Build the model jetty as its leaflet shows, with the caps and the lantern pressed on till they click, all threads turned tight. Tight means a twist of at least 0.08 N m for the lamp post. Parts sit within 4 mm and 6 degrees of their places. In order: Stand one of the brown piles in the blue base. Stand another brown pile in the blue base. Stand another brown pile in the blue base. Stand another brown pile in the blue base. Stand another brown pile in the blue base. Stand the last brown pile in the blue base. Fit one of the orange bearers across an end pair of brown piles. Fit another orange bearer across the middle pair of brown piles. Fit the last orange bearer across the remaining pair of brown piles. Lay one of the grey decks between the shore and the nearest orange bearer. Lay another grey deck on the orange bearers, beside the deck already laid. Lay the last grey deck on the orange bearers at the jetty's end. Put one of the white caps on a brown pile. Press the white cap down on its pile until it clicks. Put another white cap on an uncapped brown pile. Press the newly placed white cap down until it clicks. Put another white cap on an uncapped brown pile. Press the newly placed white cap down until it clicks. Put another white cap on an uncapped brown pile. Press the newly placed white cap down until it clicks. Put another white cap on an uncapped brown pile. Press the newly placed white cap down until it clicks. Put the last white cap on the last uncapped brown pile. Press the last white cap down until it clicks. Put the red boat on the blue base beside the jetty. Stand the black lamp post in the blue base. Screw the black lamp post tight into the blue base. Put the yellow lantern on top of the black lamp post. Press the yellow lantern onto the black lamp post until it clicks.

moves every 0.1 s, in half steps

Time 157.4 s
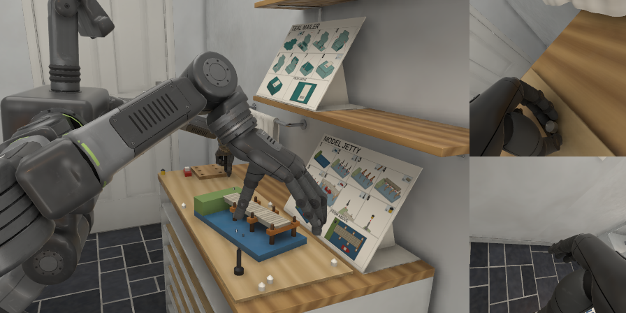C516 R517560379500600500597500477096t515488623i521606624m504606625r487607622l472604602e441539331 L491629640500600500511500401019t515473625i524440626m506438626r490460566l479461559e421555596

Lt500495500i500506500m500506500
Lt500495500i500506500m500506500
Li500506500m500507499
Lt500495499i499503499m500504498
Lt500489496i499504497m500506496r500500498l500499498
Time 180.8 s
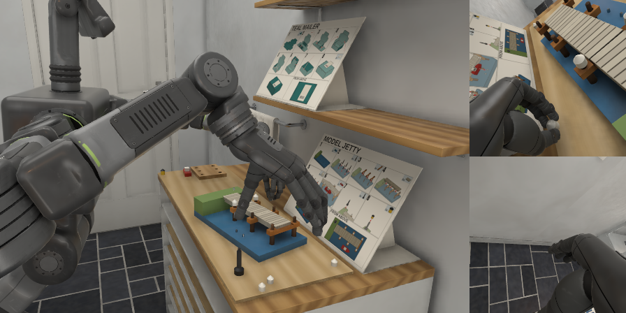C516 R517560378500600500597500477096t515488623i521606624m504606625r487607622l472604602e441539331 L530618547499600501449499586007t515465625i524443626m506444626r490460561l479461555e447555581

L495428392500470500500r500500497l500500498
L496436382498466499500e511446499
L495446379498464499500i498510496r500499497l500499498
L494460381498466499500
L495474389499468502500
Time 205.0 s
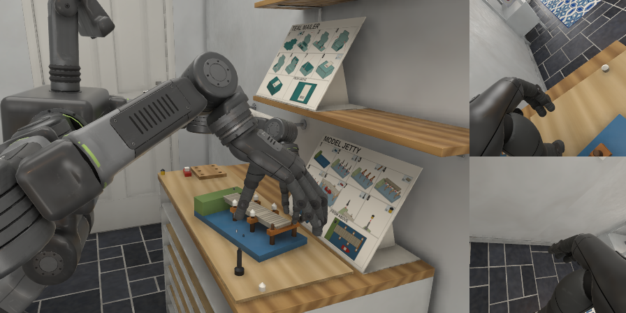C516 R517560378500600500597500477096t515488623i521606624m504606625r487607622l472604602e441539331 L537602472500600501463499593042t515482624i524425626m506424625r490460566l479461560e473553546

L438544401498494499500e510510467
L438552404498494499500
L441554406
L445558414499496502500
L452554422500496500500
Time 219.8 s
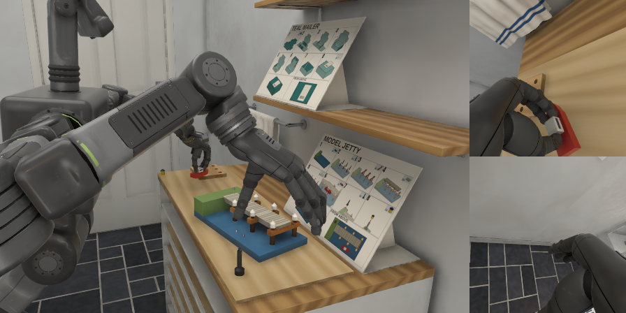C516 R517560378500600500597500477096t515488623i521606624m504606625r487607622l472604602e442539331 L465609594487599511439501421020t515472625i524437626m506437625r490459557l478459552e386544600

L550478374500566500500t500488497m500506498r499498499
L550478371497566500500t500490497i500505498m500505498e558510504
L549478373497566500500i500504499
L548476377500566500500
L547480375500568500500t501491498
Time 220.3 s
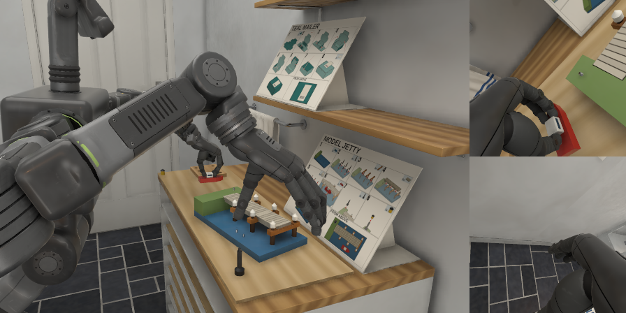C516 R517560378500600500597500477096t515488623i521606624m504606625r487607622l472604602e442539331 L478603559495598517404500472020t515472624i524437626m506437625r490457556l478458551e400547600

L547480375498566499500i499505499
L549482373497566500500
L550482374497566500500e597504477
L549484376500566500500t501489498e599498471
L547484375500568500500t501488497i499505498m500506498
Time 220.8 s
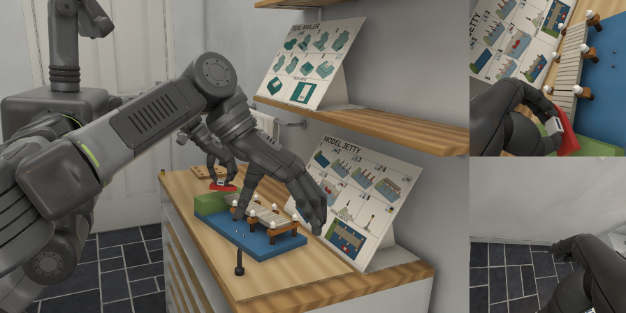C516 R517560378500600500597500477096t515488623i521606624m504606625r487607622l472604602e442539331 L490599528505598517404500528020t515472625i524438626m506437625r490457556l478458551e424549595

L546488376500566500500i499506498
L546502379498566499500m500506497
L544524385498562499500
L536554402497554500500
L528580425497542500500e550540453
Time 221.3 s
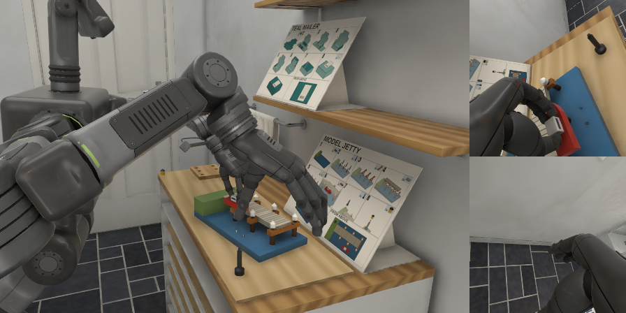C516 R517560378500600500597500477096t515488623i521606624m504606625r487607622l472604602e441539331 L501601501512598513429500571020t515472625i524438626m506437625r490457556l478458551e446553582

L518586451498528499500e531540466
L509570479e513532480
L501544496498504499500
L498518503i499505499m499505498
Lt501491498i500504499m500504499
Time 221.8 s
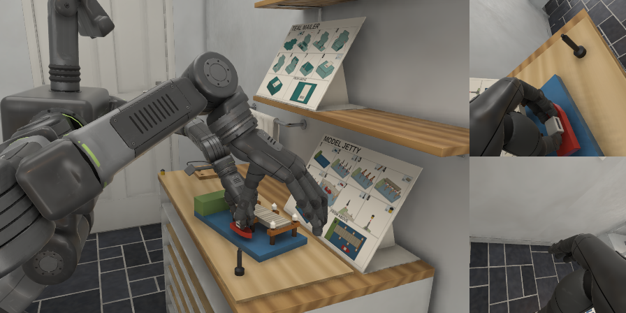C516 R517560378500600500597500477096t515488623i521606624m504606625r487607622l472604602e441539331 L504617492514599510443500582020t515472625i524438626m506437625r490457556l478458551e450559577

hold
hold
L501500506499498502500i499504499
L501500508496496502500
L501502508
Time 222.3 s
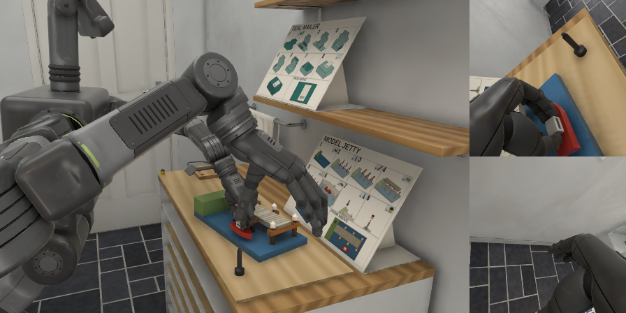C516 R517560378500600500597500476096t515488623i521606624m504606625r487607622l472604602e441539331 L505617492513599509442501581020t515472625i524437626m507437625r490457556l478458551e450560578

L499502504
L499504502
L497508500
L497510500
L499510502
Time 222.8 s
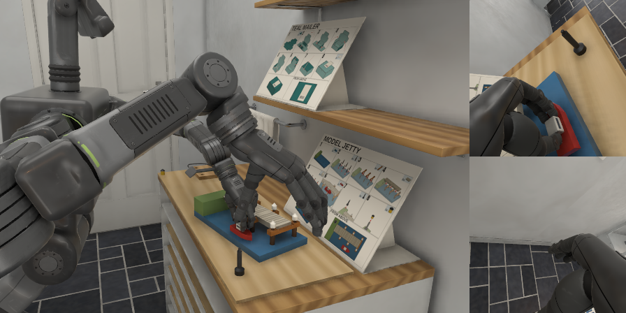C516 R517560378500600500597500477096t515488623i521606624m504606625r487607622l472604602e441539331 L505619493513599508441501581020t515472625i524437626m507437625r490457556l478458551e449561578

L499506502
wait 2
L499498502t500495499i500502499m500503499
Lt501500500i501500500m500501500
Lt500501500i500499500m500499500
Lt500502500i500498500m500498500
L499496502t500502500i499497500m500497500
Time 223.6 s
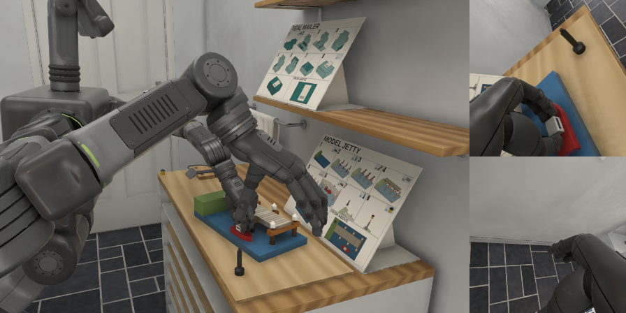C516 R517560378500600500597500476096t515488623i521606624m504606625r487607622l472604602e441539331 L505620493513599508441501581024t515474625i524436626m507435626r490457556l478458551e449561578

L499492502t500503500i500497500m500497500
L499480502t500507500i500491500m500492500r500502504l501502502
L500468497500496500500t500512500i500487500m500487500r500501503l500501503
L498456473498482503500t500513500i500485500m500485500r500502507l501502506
L496452446496466505500r500500504
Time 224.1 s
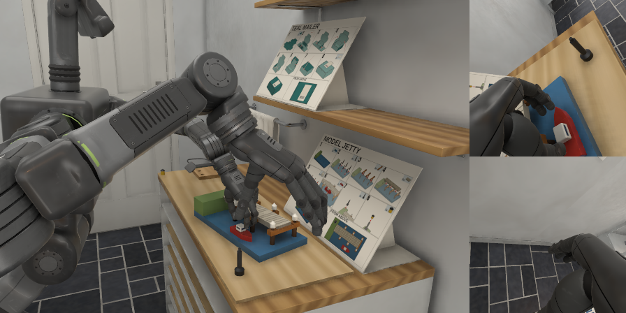C516 R517560378500600500597500477096t515488623i521606624m504606625r487607622l472604602e441539331 L505615491512599508437501578047t515485625i524422626m507423626r490458559l478460554e450560577

L497456419495452506500r500501503l500501502
L497468404494442508500r500500502l500500502e574514405
L496482398491436508500r500500502e573520387
L496490398491434505500r500500502e565524378
L494500404489438504500r500500502l501500502e550530377
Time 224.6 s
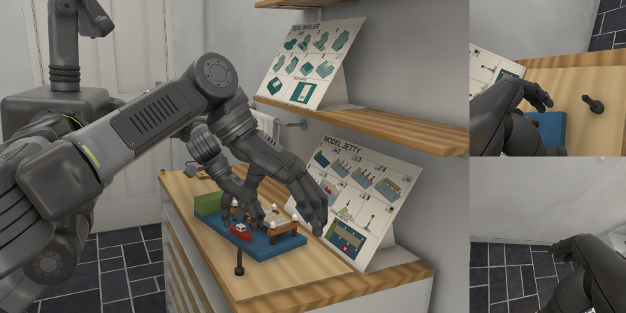C516 R517560378500600500597500476096t515488623i521606624m504606625r487607622l472604602e442539331 L504608466502600505406500535057t515490625i524417626m507417626r490459564l478460558e466564554

L494506414490442503500e537528382
L495506435493456502500r500501501
L496504459494472501500r500501501
L498502480497486500500
hold
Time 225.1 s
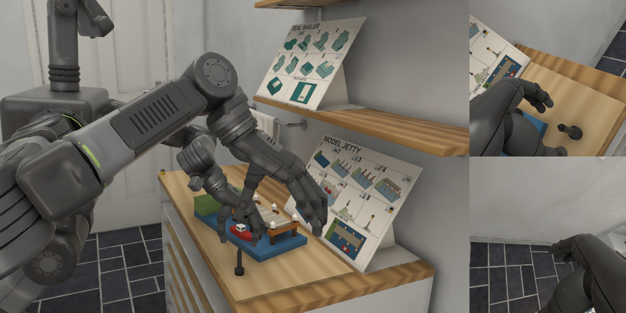C516 R517560378500600500597500477096t515488623i521606624m504606625r487607622l472604602e442539331 L503609453499600500400499508058t515490625i524417626m507417626r490460566l479461560e472569535

hold
hold
hold
L499526502t500496500i500504500m499506500
L500552500498502499500
L500576500t500496500i500504500
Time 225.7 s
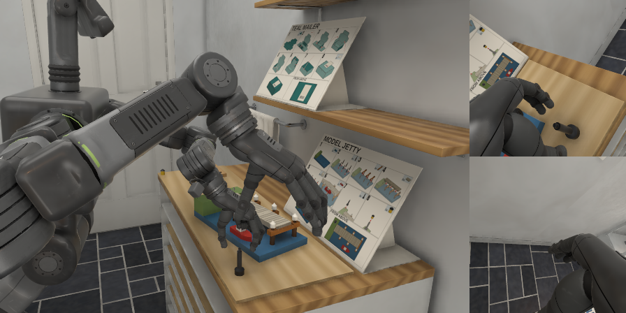C516 R517560378500600500597500477096t515488623i521606624m504606625r487607622l472604602e442539331 L503614453499600500400499508052t515487625i524420626m506421626r490460566l479461560e471571535

L500578500t500496500i500506500m500506500e487534497
L497568500t500496500i500506500m500506500
L499550502t500496500i500507500m500506500
L499528502t500495500i500507500m500506500
Lt500495500i500507500m500506500
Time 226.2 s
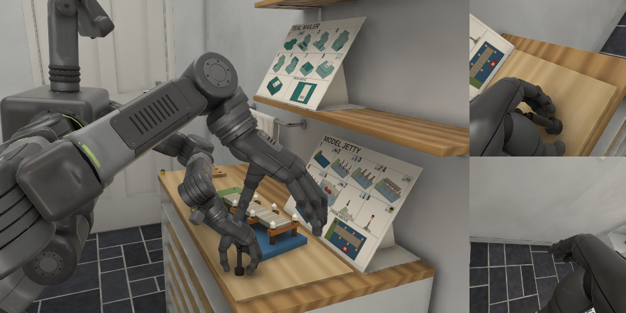C516 R517560378500600500597500477096t515488623i521606624m504606625r487607622l472604602e442539331 L503629453500600500400500509038t515482625i524429626m506430626r490460566l479461560e468578534

Lt500495500i500507500m500506500
Lt500494499i499508499m500506499
Lt499494499i499508499m500506499
Lt499495500i500507500m500505500
Lt500496500i500505500m500504500
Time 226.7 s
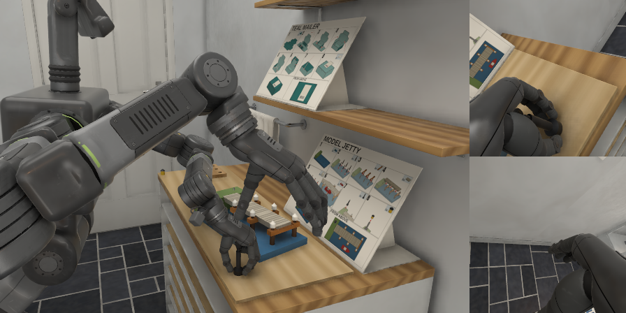C516 R517560378500600500597500477096t515488623i521606624m504606625r487607622l472604602e442539331 L503629453500600500400500509020t515474624i524439626m506439625r490460566l479461560e468578535

Lt500501500i500499500m500504500
Li500499499m500505500
Lt501491498i499506498m500503498r500500499
Lt501482496i499510497m500504497r500500497l500500497
L499496502t501485497i499508499m500502498l501500497
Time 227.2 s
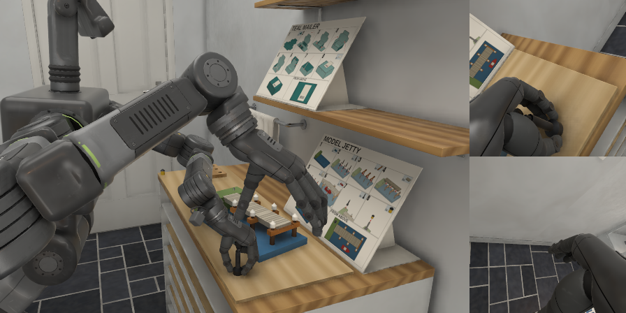C516 R517560378500600500597500477096t515488623i521606624m504606625r487607622l472604602e442539331 L503629453500600500400500509017t515474624i524441625m506441625r490460565l479461559e468578535

L498482503t501485496i499508498m500504498r500500497
L499466512500494500500i498509497m500506497r500500497l501499498
L497452546500478500500t502485496l500500498
L496446583500458500500t503485496i498510496r500500497l500500498e496484540
L494446612500444500500r500500497l500500498e491486554
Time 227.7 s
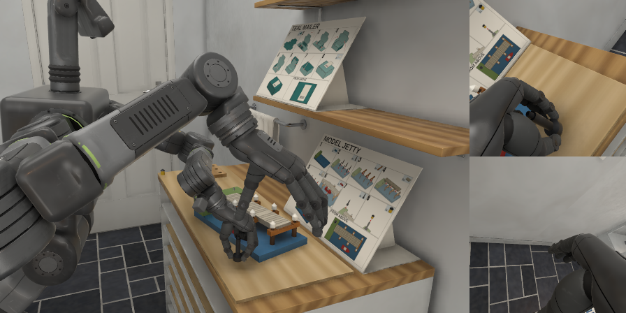C516 R517560378500600500597500477096t515488623i521606624m504606625r487607622l472604602e442539331 L503621461500600499400500495016t514472624i524441626m506441624r490460561l479460555e468576539

L494450622500440500500t503483495i498510496m499507497l500499498e487488556
L493450629502436501500t503480494i497511496r500499497l500499498e487480559
L493450629502436501500i497512496m499508497l500499498e495448562
L493450626503436500500l500499498e499416566
L493450626503436500500r500499499e497396566
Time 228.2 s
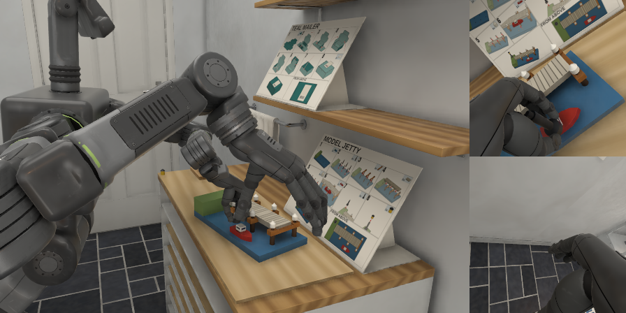C516 R517560378500600500597500477096t515488623i521606624m504606625r487607622l472604602e442539331 L501610491500600500416500446016t514472624i524441626m506442625r490459557l478459552e465566555

L493450629500434500500e487392566
L493454632500432500500e478388564
L493472632500432500500t504480494m500507497r500499499e469396559
L494488635502432501500e463406554
L493502639500430503500e457416548
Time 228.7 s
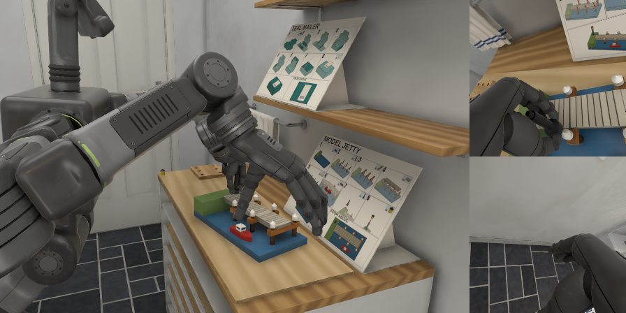C516 R517560378500600500597500477096t515488623i521606624m504606625r487607622l472604602e442539331 L500602522501600500458500409016t515472624i524441626m506442625r490458556l478458551e459541571

L493508636499430502500e456438544
L493512629500434500500e456472540
L493518616502442501500
L495526575502462501500
L496532535
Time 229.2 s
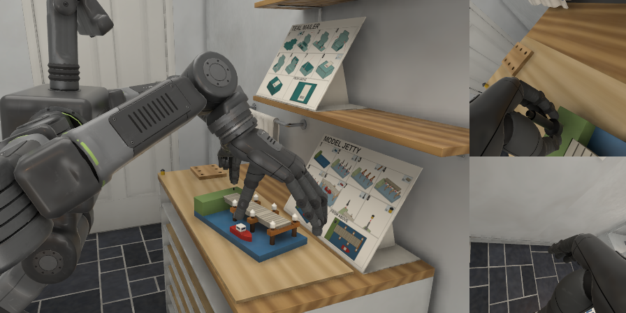C516 R517560378500600500597500477096t515488623i521606624m504606625r487607622l472604602e441538331 L498606551500600500507500400016t515472624i524441626m506442625r490458556l478458551e449535580

L498522509501496498500i497513495r499499500
hold
hold
hold
L496500502505500491500
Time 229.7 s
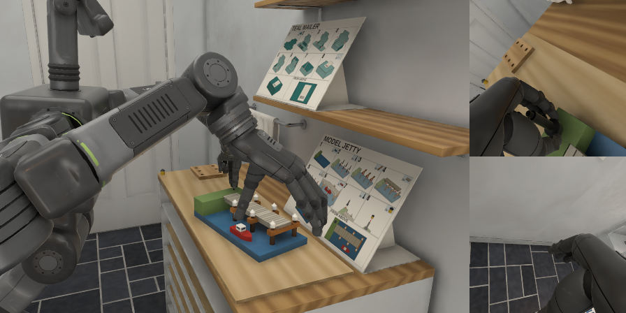C516 R517560378500600500597500477096t515488623i521606624m504606625r487607622l472604602e441538331 L498609552501600500509500400016t515472624i524441626m506442625r490457556l478458551e449537580

L494502501508500481500
hold
hold
L499498502501500498500
Lt503480494i497514495m500506498
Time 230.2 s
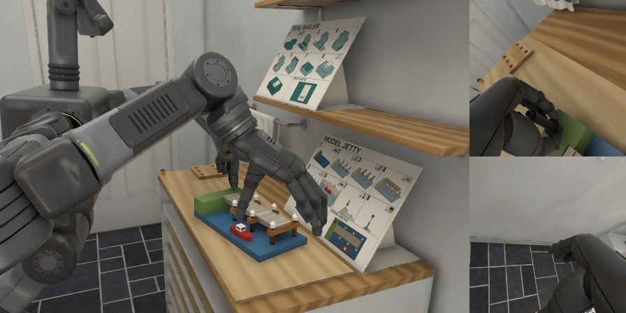C516 R517560378500600500597500477096t515488623i521606624m504606625r487607622l472604602e441538331 L498609552509599504510503401016t515472624i524441626m506442625r490457556l478458551e449538581

hold
hold
L498500503
L498504503
L498510503
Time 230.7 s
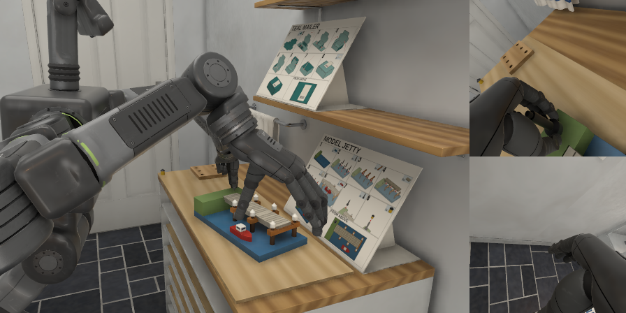C516 R517560378500600500597500477096t515488623i521606624m504606625r487607622l472604602e441538331 L498610552509599504509503400016t515472624i524441626m506442625r490457556l478458551e449538581

L497512500
L497508500
L499504502
hold
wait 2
L500500503498548499500e473486522
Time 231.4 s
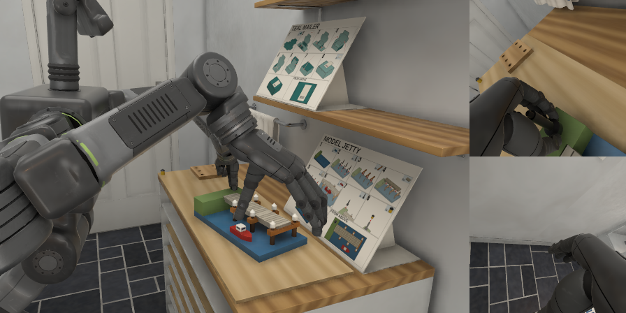C516 R517560378500600500597500477096t515488623i521606624m504606625r487607622l472604602e441538331 L498611552509599504509503401016t515472624i524441626m506442625r490457556l478458551e449539581

L502500504498596499500
L502500504498624499500e405480563
L502500504500626500500
L503500502500626500500e382496557
L504500501500624500500
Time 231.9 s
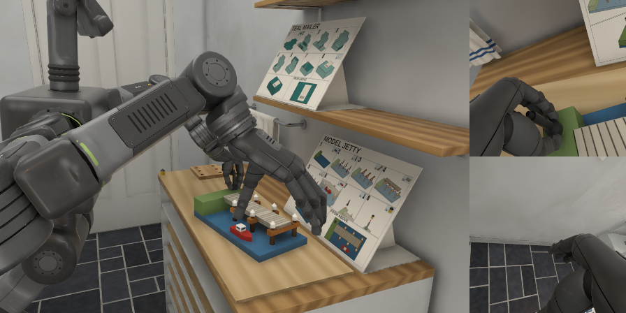C516 R517559378500600500597500477096t515488623i521606624m504606625r487607622l472604602e441539331 L499611552509600495434502425016t515473624i524441626m506442625r490457556l478458551e428535594

L503500500500612497500e407496531
L501500498500598497500
L501500498498586499500e465478509
L501500498498572499500
L500500500498558499500
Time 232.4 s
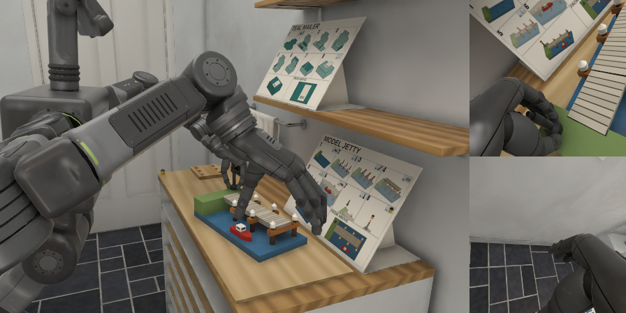C516 R517559378500600500597500477096t515488623i521606624m504606625r487607622l472604602e441538331 L499611552502599490400502507016t515472624i524441626m506442625r490457556l478458551e414532598

L500500500500550500500i497515494m500505498
L500500500500550500500e506506499
L500500500500552500500e500526503
L500500500500556500500e500548503
L501500498500560500500e509550502
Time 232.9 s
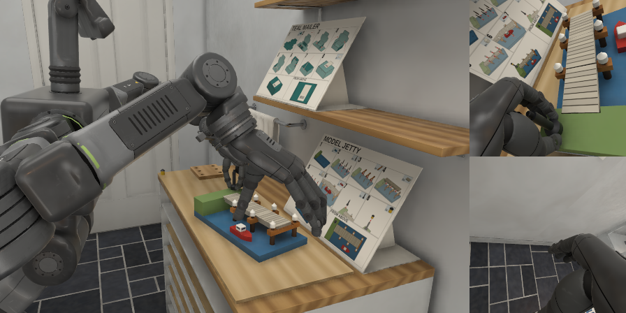C516 R517560378500600500597500476096t515488623i521606624m504606625r487607622l472604602e442539331 L499611552497599490412502548016t515473624i523441626m506442625r490457556l478458551e415535598

L500500500500564500500e520550498
L500500497498570499500e531546493
L500500497500588500500t501480494m500504498
L500500497500608500500
L498500496500622500500
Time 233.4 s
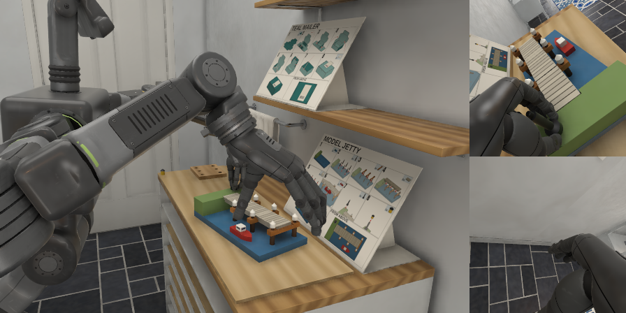C516 R517560378500600500597500476096t515488623i521606624m504606625r487607622l472604602e441539331 L499611551492599494462503592016t515472624i523441626m506442625r490457556l478458551e425544595

L497500498500626500500e612512445
L497500498500628500500
L497498498502618501500
L497498498502578501500e560498456
L497498500502536501500
